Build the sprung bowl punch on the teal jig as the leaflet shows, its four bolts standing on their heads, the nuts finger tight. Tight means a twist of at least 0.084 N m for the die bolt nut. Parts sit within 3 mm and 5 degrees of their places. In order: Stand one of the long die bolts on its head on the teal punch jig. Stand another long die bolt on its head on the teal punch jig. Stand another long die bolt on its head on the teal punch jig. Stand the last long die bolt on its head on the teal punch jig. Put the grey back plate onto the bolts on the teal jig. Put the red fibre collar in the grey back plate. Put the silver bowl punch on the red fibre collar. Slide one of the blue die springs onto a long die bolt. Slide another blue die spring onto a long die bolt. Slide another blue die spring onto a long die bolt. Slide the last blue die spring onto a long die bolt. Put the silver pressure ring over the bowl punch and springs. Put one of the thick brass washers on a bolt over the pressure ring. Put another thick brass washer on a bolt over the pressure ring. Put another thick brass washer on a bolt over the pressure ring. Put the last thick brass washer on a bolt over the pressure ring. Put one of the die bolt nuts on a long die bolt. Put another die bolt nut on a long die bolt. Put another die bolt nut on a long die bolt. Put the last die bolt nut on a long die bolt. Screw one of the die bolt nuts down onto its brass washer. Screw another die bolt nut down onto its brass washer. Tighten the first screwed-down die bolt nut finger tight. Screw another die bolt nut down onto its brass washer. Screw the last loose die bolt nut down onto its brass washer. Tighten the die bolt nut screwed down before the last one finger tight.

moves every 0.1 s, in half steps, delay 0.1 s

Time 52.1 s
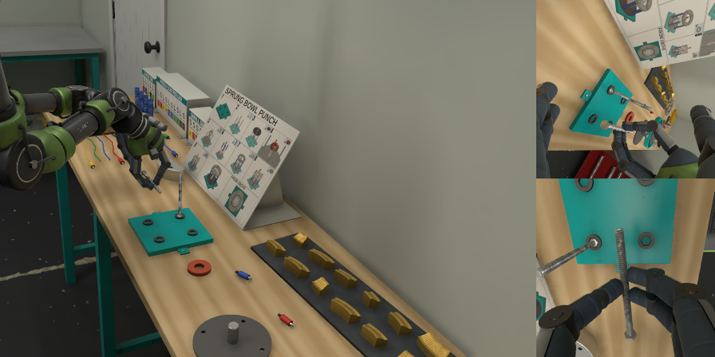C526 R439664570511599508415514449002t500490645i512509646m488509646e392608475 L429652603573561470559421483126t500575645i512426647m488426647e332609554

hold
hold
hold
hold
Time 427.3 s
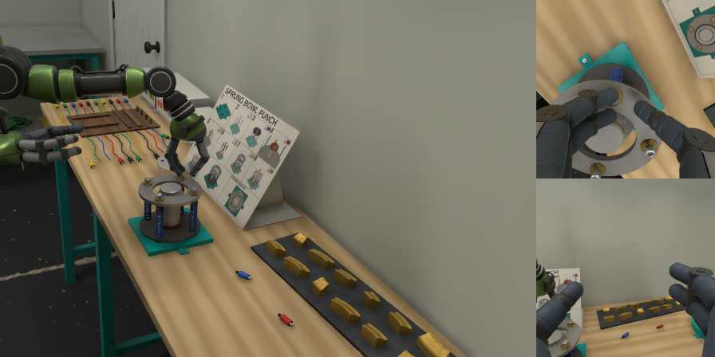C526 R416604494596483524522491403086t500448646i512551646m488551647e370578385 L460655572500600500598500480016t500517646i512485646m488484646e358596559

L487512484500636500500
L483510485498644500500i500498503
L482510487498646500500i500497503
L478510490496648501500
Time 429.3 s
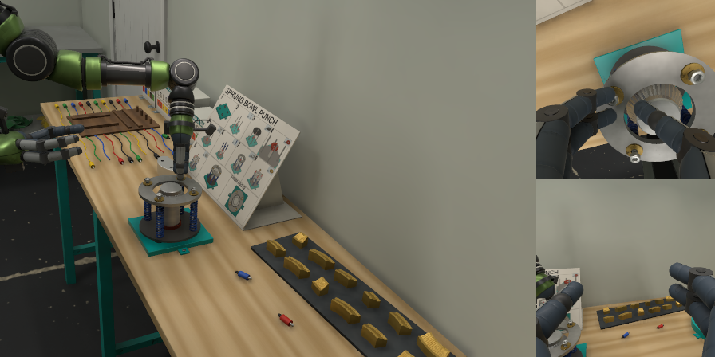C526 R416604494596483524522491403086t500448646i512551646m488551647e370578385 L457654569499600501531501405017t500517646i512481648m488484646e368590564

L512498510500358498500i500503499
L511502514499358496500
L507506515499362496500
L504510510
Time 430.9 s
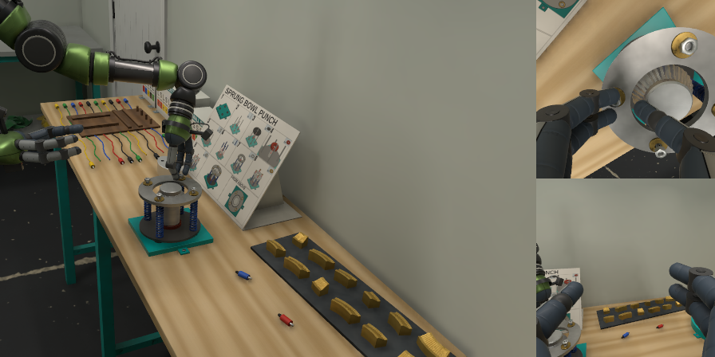C526 R416605494596483524522491403086t500448646i512551646m488551647e369578385 L455655569501600502463502407016t500517646i512484647m488484646e379580566

L507494495496380501500
L512496498496364501500i500496501
L513496504498358498500i500497500
L513498506498358498500i500502498
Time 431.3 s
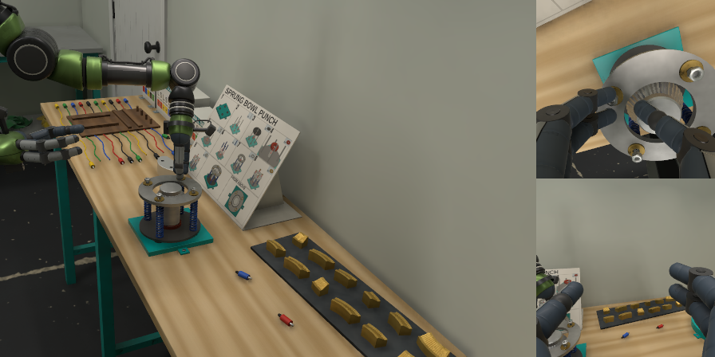C526 R416604494596483524522491403086t500448646i512551646m488551647e370578385 L457654569499600501527501404018t500517646i512481649m488484646e368589564

L512498510500358498500i500503498
L510500512500360498500i500503499
L509504515500362498500
L506508511499396496500
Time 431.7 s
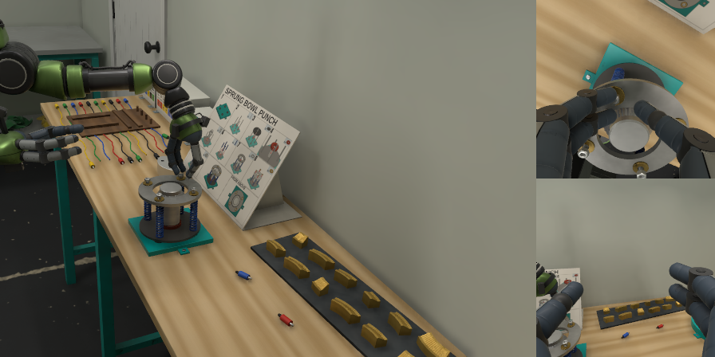C526 R416604494596483524522491403086t500448646i512551646m488551647e370578385 L459654571498600500589502455016t500517646i512483647m488484646e359595560

L500512502499478496500
L494514491500562498500
L487514486500616500500
L485512484500638500500
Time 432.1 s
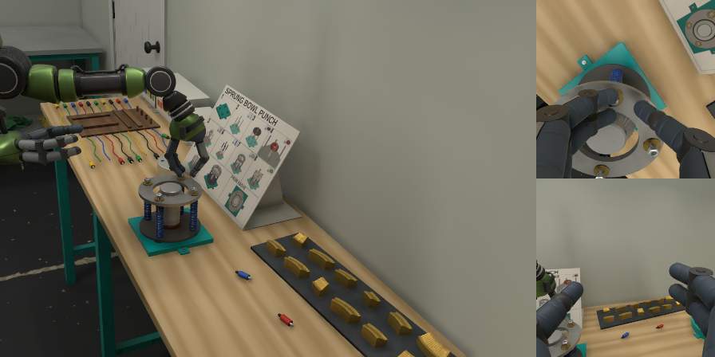C526 R416604494596483524522491403086t500448646i512551646m488551647e369578385 L460655571500600501593501464015t500517646i512485646m488484646e360595560

L483512485498644500500
L482510487496646501500i500497502
L478510490496646501500
L476508492496646503500i500496503
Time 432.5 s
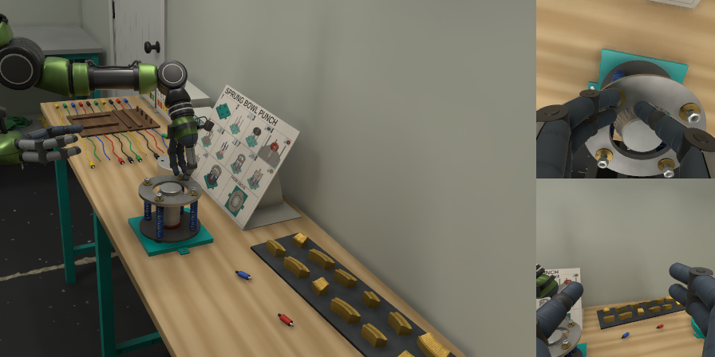C526 R416604494596483524522491403086t500448646i512551646m488551647e369578385 L458655570500600502538502407015t500517646i512486645m488484646e369588564

L473504497496646503500i500496503
L477498498495618505500i500495504
L487494496494534503500
L501492494496448503500i500496503
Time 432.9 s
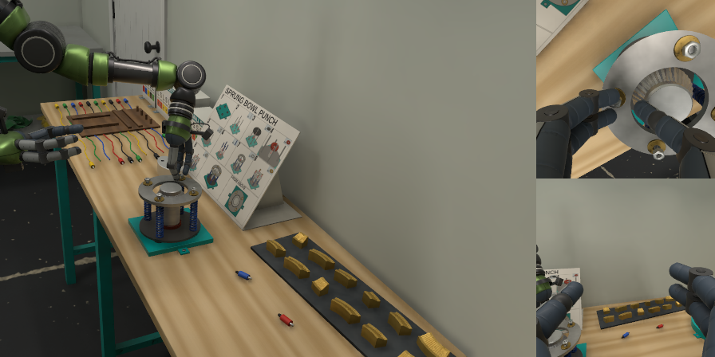C526 R416604494596483524522491403086t500448646i512551646m488551647e369578385 L455655570501600502464502407016t500517646i512484646m488484646e379579566

L507494495496388501500
L511496496496366501500i500497501
L513496502496358499500i500500499
L509496507498358498500i500502499
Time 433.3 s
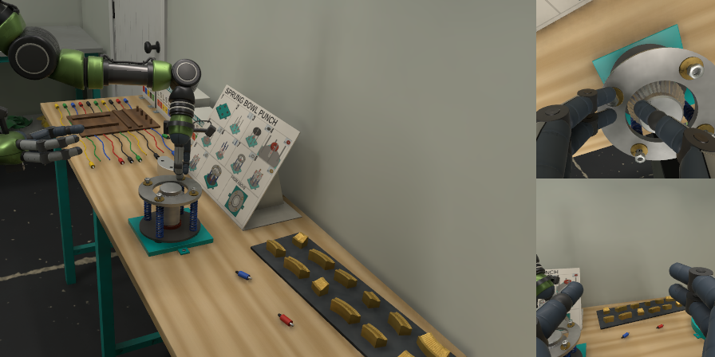C526 R416604494596483524522491403086t500448646i512551646m488551647e370578385 L457655569500600501523501403017t500517646i512481648m488484646e368589564

L495498519500358498500i500503499
L484498523500372498500i500502499
L483498519499414496500
L490496510499458496500
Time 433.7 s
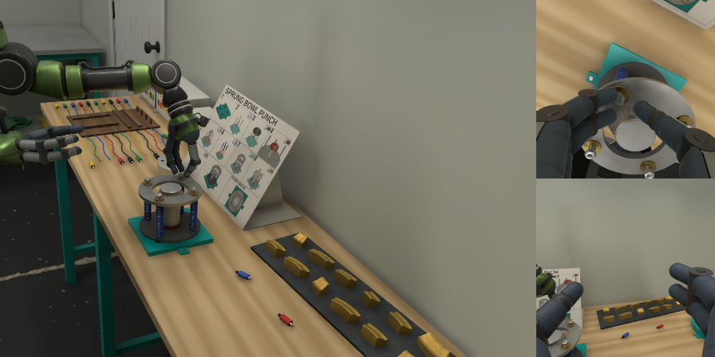C526 R416604494596483524522491403086t500448646i512551646m488551647e370578385 L457654572499600501586501448016t500517646i512484647m488484646e357597561

hold
L498500500500498500500
hold
L498500500500498500500
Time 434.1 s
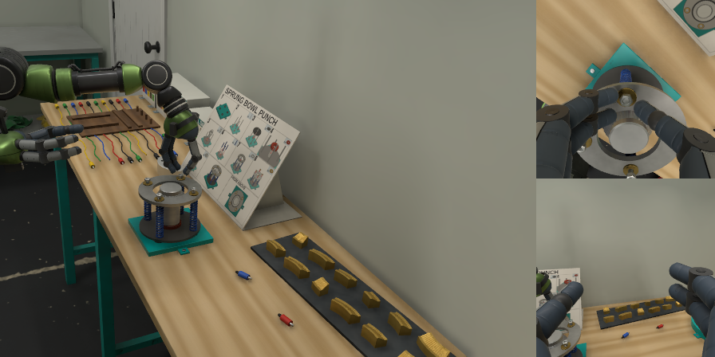C526 R416604494596483524522491403086t500448646i512551646m488551647e369578385 L456654573500600500591500458016t500517646i512484647m488484646e356597560

L508502499500470500500
L522504498500428500500
L527508493500440500500
L518510489500506500500
